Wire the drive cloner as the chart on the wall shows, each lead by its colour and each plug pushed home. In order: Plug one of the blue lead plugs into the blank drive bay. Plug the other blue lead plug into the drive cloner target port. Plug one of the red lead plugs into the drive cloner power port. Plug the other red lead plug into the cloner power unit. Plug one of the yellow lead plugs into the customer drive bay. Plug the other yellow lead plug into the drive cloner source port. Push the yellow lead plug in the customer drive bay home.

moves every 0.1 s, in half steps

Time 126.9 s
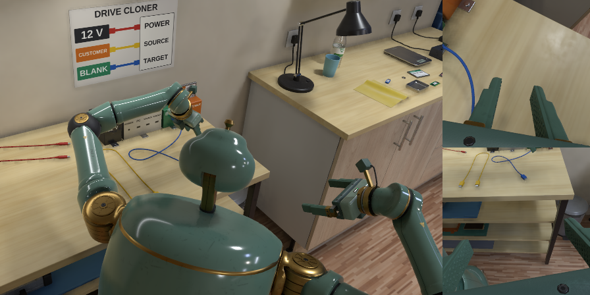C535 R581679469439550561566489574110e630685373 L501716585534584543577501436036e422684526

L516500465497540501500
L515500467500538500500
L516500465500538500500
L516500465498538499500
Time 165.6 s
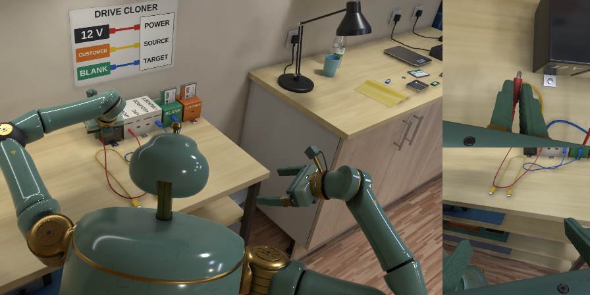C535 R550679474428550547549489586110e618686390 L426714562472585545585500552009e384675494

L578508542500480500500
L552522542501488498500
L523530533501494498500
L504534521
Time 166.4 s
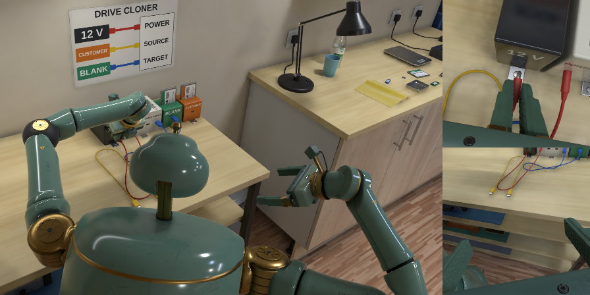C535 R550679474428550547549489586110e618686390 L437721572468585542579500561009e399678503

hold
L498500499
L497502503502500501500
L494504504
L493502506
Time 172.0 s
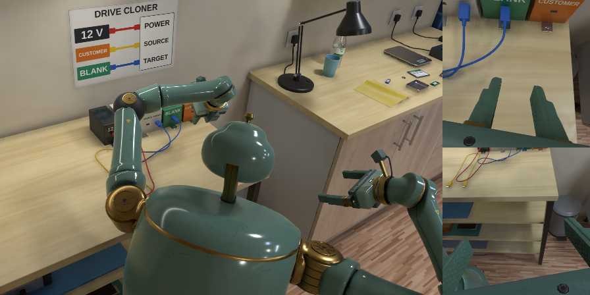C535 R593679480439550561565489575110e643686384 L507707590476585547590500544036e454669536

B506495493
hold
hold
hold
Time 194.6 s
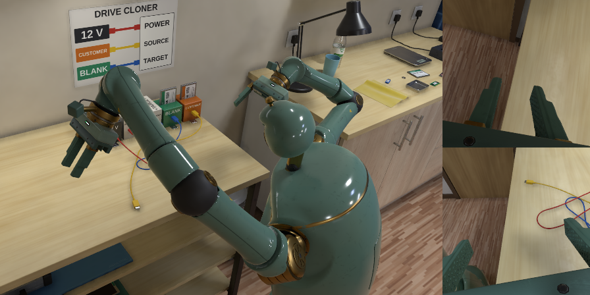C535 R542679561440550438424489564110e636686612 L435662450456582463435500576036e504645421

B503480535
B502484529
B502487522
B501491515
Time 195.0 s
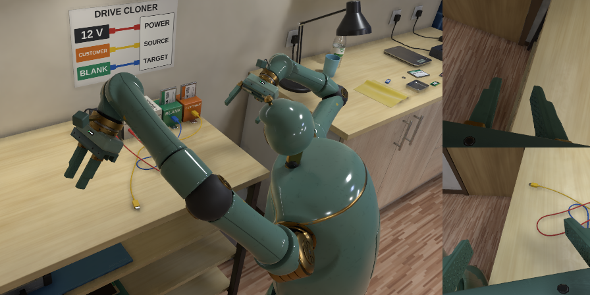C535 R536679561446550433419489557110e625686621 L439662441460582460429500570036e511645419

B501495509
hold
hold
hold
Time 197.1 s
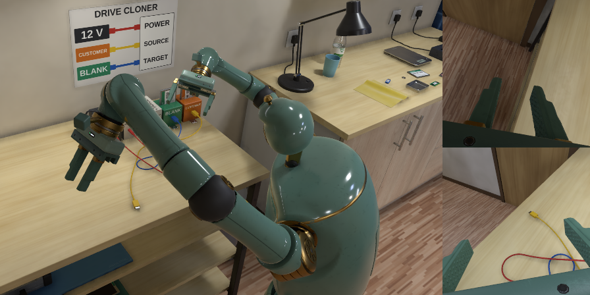C535 R491682560480539410402488516110e563699630 L440662440460582459428500569036e512645419

R406552417515474495500e369492441
R416556404517474496500e375486430
R425560397521474496500e384482419
R437562395525474497500e396476411
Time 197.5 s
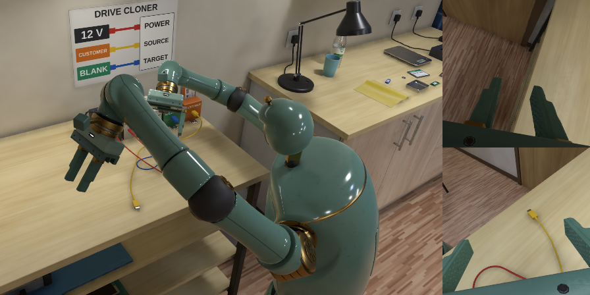C535 R473694541500551414401491495110e537697615 L439662440460582459428500569036e512645419

R450558394529474499500
R464558397530476499500
R472556405532478502500
R478552416529480503500
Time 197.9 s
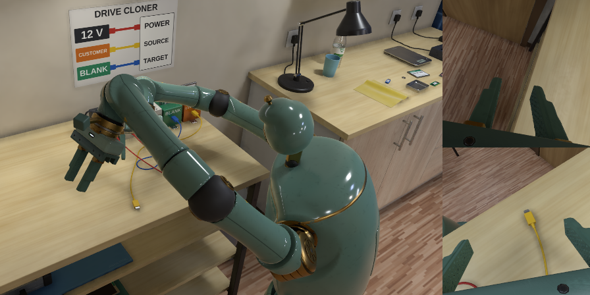C535 R465706520515568428403495475110e520691595 L439662440460582459428500569036e512645419

R485544425529484503500
R489538435526486504500
R494532446524486505500
R498524456522488504500
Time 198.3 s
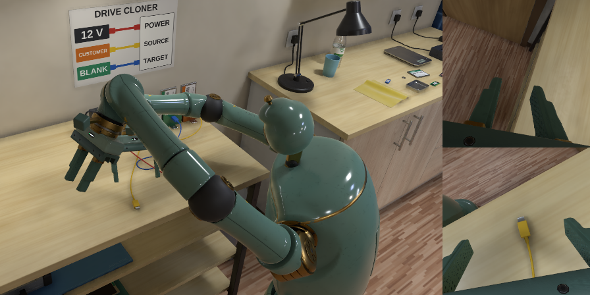C535 R463714508521580444407499464110e513686577 L439662440460582459428500569036e512645419

R499518465517492505500
R501512477512494503500
R501508487507498503500
R500502494504498501500
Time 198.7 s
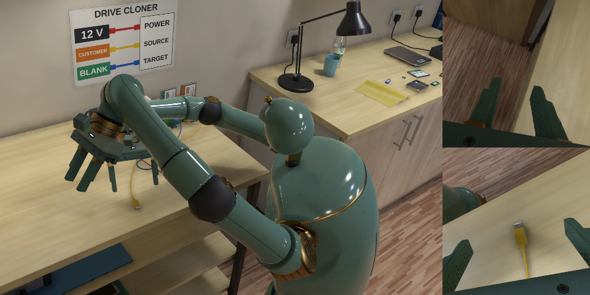C535 R463716503521584451408500461110e511684569 L439662440460582459428500569036e512645419

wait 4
R503498499
hold
R503498499
hold
hold
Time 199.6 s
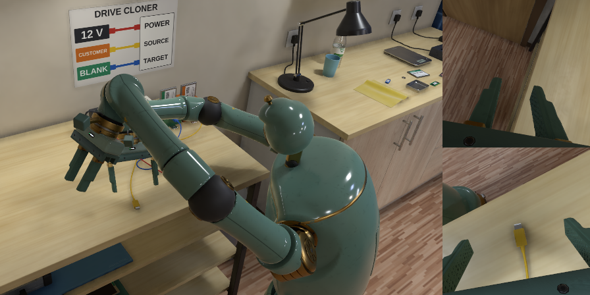C535 R463716503521585451408500460110e511684568 L439662440460582459428500569036e512645419

R502500501500500500460
R503512499500500500460
R503526499500500500460
R503544497499498502463
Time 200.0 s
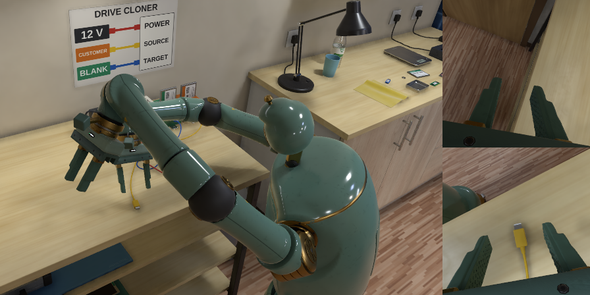C535 R463719503521585451408500460062e511685569 L440662440460582459428500569036e512645419

R503552497
R503548499
R503536499
R503524499
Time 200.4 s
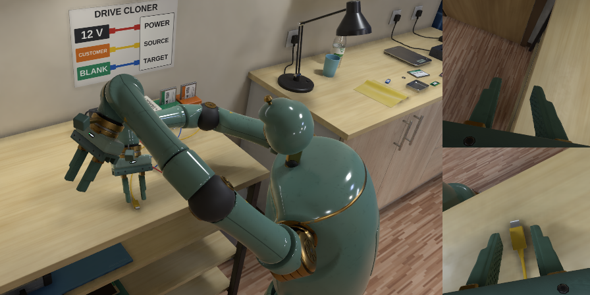C535 R464729502521585451409500459035e510691571 L439662440460582459428500569036e512645419

R502516501
hold
R500502500
hold
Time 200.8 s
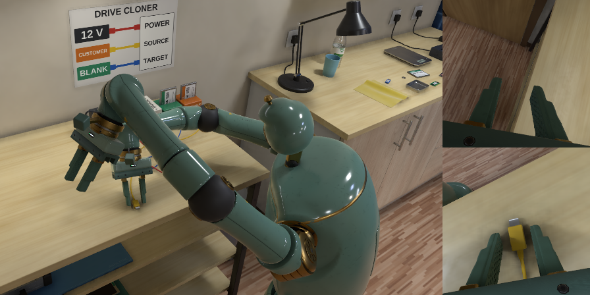C535 R464731502521585451409499459035e510693572 L439662440460582459428500569036e512645419

hold
R503498499500500500465
hold
hold
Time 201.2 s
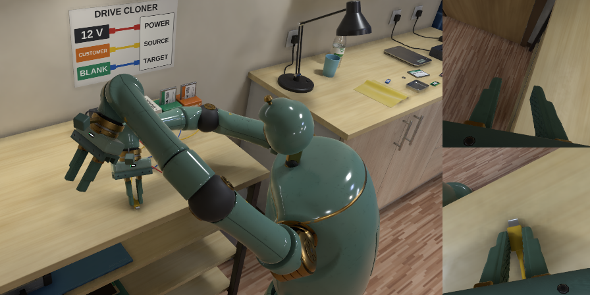C535 R464731502521585451409500459016e510692571 L439662440460582459428500569036e512645419

hold
R501496503
R501484509500506500500
R501466520500516500500
R501446535500526500500
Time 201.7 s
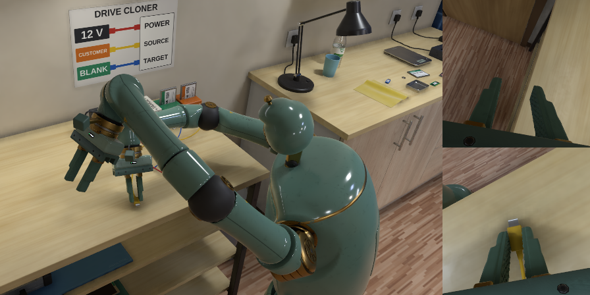C535 R463728504519585450407500464016e511691574 L439662440460582459428500569036e512645419

R501434546500532500500
R502440555500534500500
R501454556500532500500
R499474545501534498500
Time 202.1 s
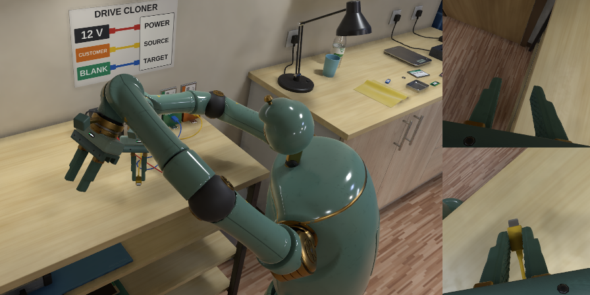C535 R463718513508585448401499484016e516687587 L440662440460582459428500569036e512645419

R499486530501536498500
R499494523500538500500
R498494525499540502500
R498496532500540500500
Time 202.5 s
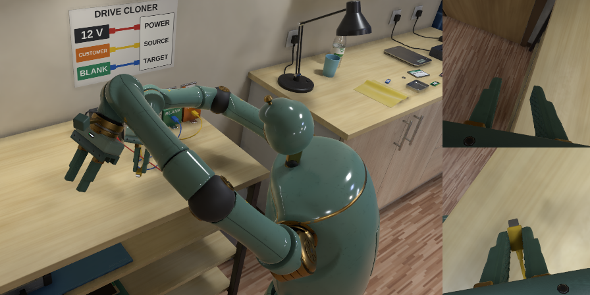C535 R463715520494585447401500510016e521687595 L439662440460582459428500569036e512645419

R499496534500540500500
R500498537500540500500
R500498539500540500500
R499498540500538500500
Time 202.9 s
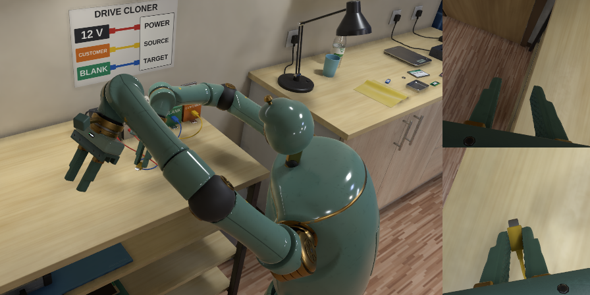C535 R462715528477585452409499542016e526688603 L440662440460582459428500569036e512645419

R501498541500538500500
R501498541500540500500
R501498541500540500500
R501498541502540501500
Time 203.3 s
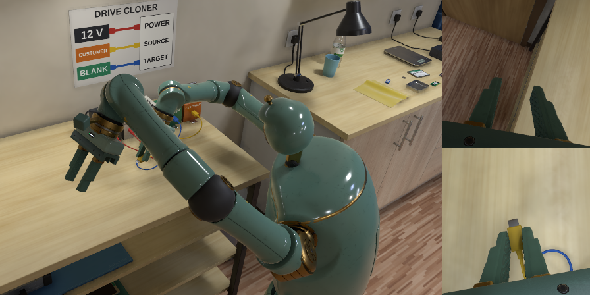C535 R462715536466584459422500563016e531687609 L440662440460582459428500569036e512645419

R501498541503540499500
R503496542501540498500
R503498542500540500500
R503498542500538500500
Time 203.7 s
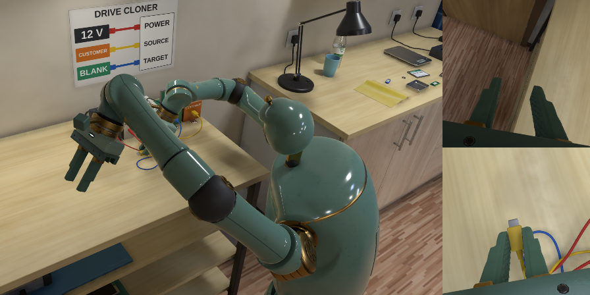C535 R462714545455585472447500585016e535686612 L439662440460582459428500569036e512645419

R503498542502538501500
R503498542502540501500
R502498544500540500500
R504498545500540500500
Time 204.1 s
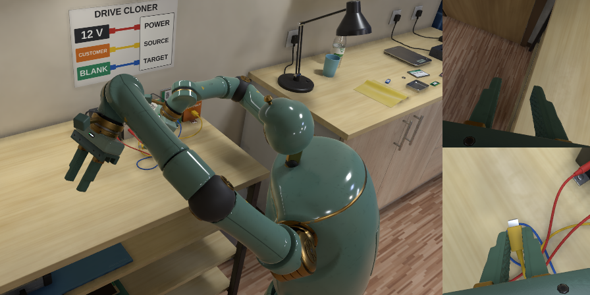C535 R462714553449585484469499595016e538685614 L440662440460582459428500569036e512645419

R504498543500540500500
R504498543502540501500
R504498543501540498500
R506498543500540500500
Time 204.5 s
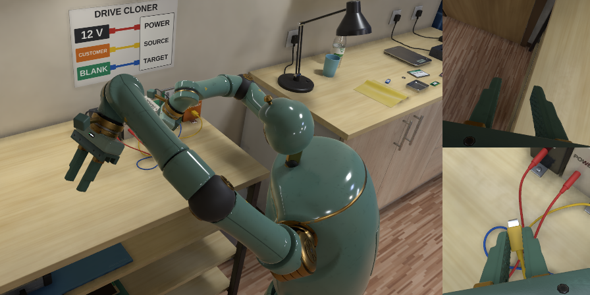C535 R463714564447585501501500600016e540683615 L440662440460582459428500569036e512645419

R506498543500540500500
R506498543502540501500
R505496541503540499500
R507498542501540498500
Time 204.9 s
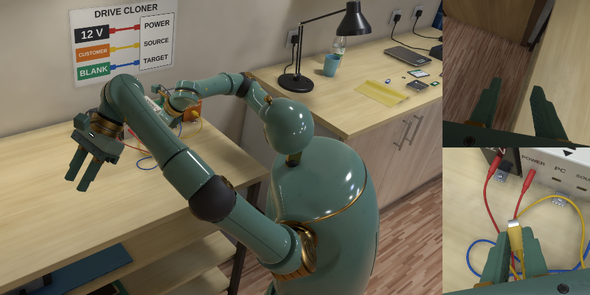C535 R464714573449585516530499595016e541681615 L440662440460582459428500569036e512645419

R507498542500540500500
R508498544502540501500
R507498542502538501500
R507498537500538500500
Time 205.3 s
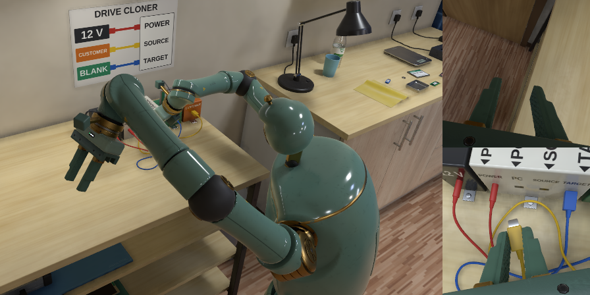C535 R465714582456584530555500583016e541679615 L440662440460582459428500569036e512645419

R508500533500540500500
R507500526500540500500
R507502520502534501500
R502512527502522501500
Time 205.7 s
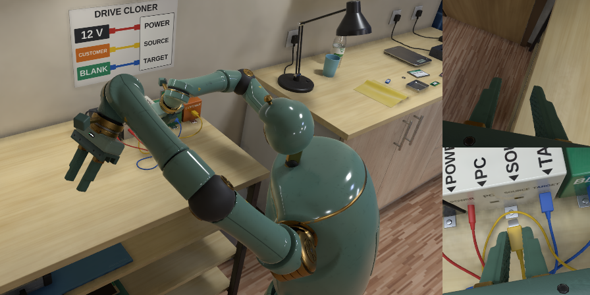C535 R466714587465584541576500565016e539677613 L439662440460582459428500569036e512645419

R499522534
R496532531
R494532519500500500500
R495520507
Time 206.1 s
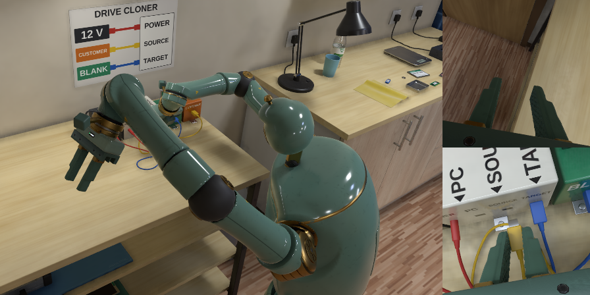C535 R465720593467584542579500562016e540680615 L440662440460582459428500569036e512645419

R499506502
hold
hold
R500500500
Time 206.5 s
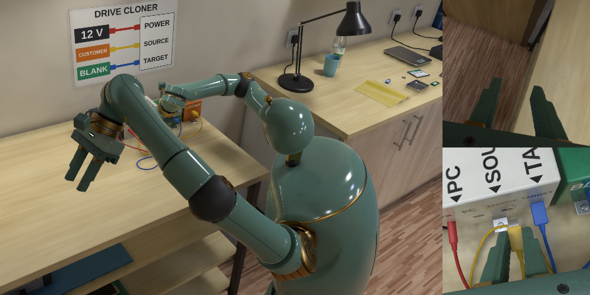C535 R465721593467584542578500562016e540681615 L440662440460582459428500569036e512645419

R498502499500502500500
R496504499
R493504501
R493502506
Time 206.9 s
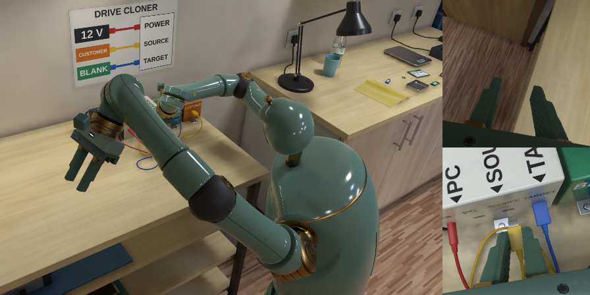C535 R464722593467584543579500561016e539682614 L440662440460582459428500569036e512645419

R494498509500500500500
R494498509
R493498508
R493498508
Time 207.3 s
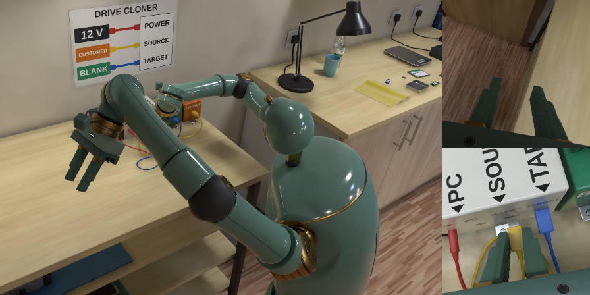C535 R463722595468584543579500561016e539682614 L440662440460582459428500569036e512645419

R494498509
R494498509
R494498510
R492498514
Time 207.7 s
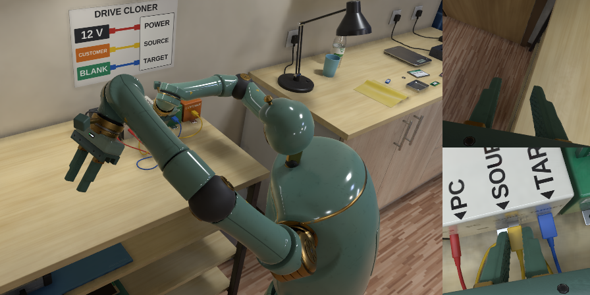C535 R461722596468585542579499561016e538682614 L440662440460582459428500569036e512645419

R491498516
R491498516
R495498513
R500498506
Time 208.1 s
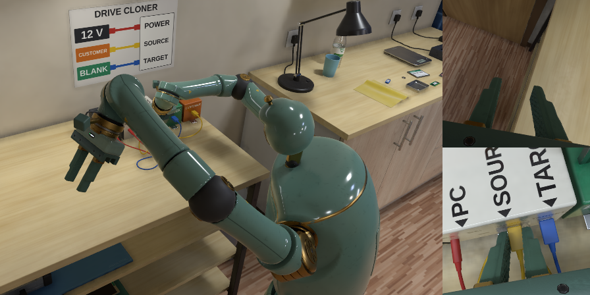C535 R460722597468585541579500562016e538683614 L440662440460582459428500569036e512645419

R504498500
R507498499
R508498497
hold
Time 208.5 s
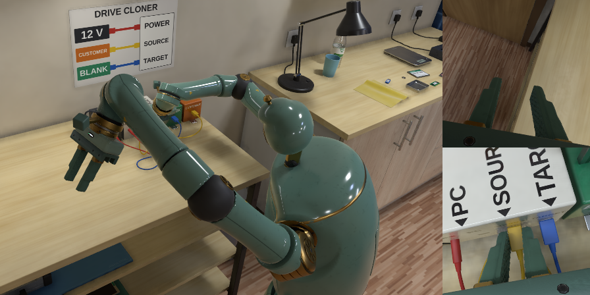C535 R460722597467584543579500562016e539683614 L439662440460582459428500569036e512645419

hold
R503496499500500500500
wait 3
R503498499
hold
hold
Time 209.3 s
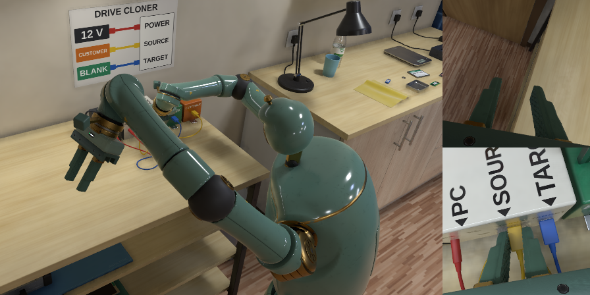C535 R460722597467584543579500562016e539683614 L439662440460582459428500569036e512645419

hold
R503498499500500500514
hold
hold
hold
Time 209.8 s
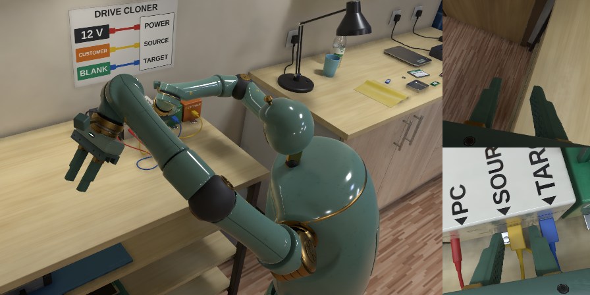C535 R460722597467584543579500562030e539683614 L440662440460582459428500569036e512645419

R502496501
R507484492499502497500
R517468485
R529454486
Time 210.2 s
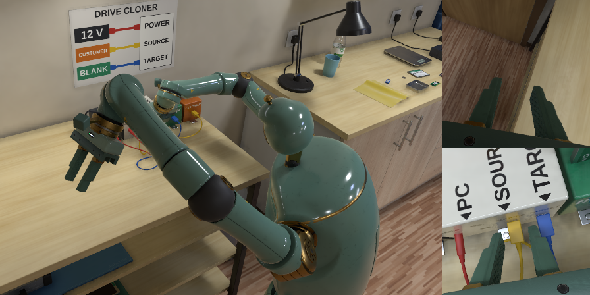C535 R462718595468585543579499561030e539681614 L439662440460582459428500569036e512645419

R542448497
R559454515
R571466533
R578480548500500500500
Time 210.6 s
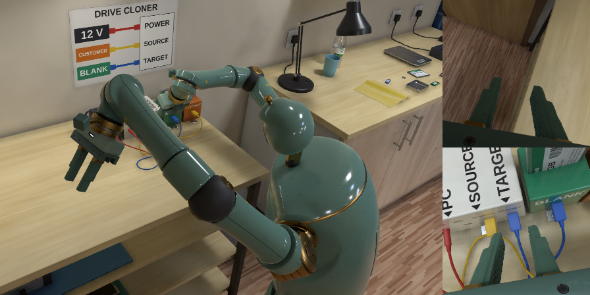C535 R475710599467584543579500561030e547676618 L439662440460582459428500569036e512645419

R576492557
R575500560500500500500
R575502560502500501500
R569504558
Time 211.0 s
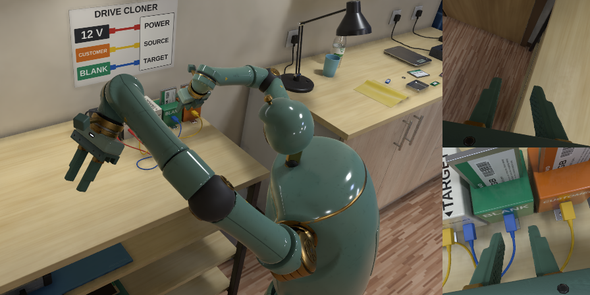C535 R490710611466584543579500562030e564680627 L439662440460582459428500569036e512645419

R563506553
R553510549
R546514546
R536516538
